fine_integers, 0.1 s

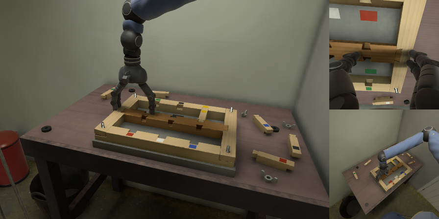R 623 -239 96, 0 0 -100, 3 100 0, 130, tips 0 -77 177, 15 76 178, -15 76 178. Base. Camera -142 -558 499, 87 22 -45, 26 -97 3
62306,-23867,9584,-504,-31388,-10,12981,0,-7671,17687,1517,7561,17831,-1517,7560,17837,0,0,0

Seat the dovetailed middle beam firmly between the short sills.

62207,-23869,8860,-501,-31382,32,13032,0,-7649,17690,1517,7591,17831,-1517,7585,17843,-2,-2,0
